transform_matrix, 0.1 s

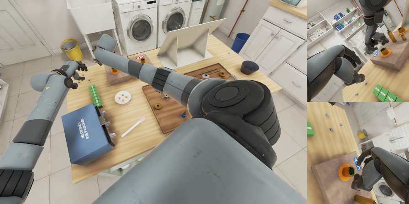R 764 -265 99, -1 -32 -95, 98 18 -7, 14, tips 18 25 108, 26 68 109, 6 44 75, -13 41 66. L 745 -79 148, 33 -33 -88, -62 63 -47, 32, tips 17 -23 124, 26 -71 125, 6 -71 124, -15 -71 121. Base. Head -40 57. Camera 105 -46 634, 42 -36 -83, -65 -76 0
right matrix: -0.193 0.981 -0.013 0.764 0.929 0.178 -0.324 -0.265 -0.316 -0.074 -0.946 0.099; gripper: 0.014; thumb: 0.018 0.025 0.108; index: 0.026 0.068 0.109; middle: 0.006 0.044 0.075; ring: -0.013 0.041 0.066
left matrix: -0.712 -0.620 0.330 0.745 -0.703 0.631 -0.328 -0.079 -0.005 -0.466 -0.885 0.148; gripper: 0.032; thumb: 0.017 -0.023 0.124; index: 0.026 -0.071 0.125; middle: 0.006 -0.071 0.124; ring: -0.015 -0.071 0.121
base: 0.000 0.000 0.000
head: -0.703 0.987

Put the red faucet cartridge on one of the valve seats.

right matrix: -0.192 0.981 -0.015 0.763 0.929 0.177 -0.325 -0.266 -0.316 -0.076 -0.946 0.111; thumb: 0.017 0.024 0.107
left matrix: -0.711 -0.620 0.331 0.744 -0.703 0.631 -0.328 -0.079 -0.005 -0.466 -0.885 0.148; thumb: 0.017 -0.022 0.124; middle: 0.006 -0.070 0.125
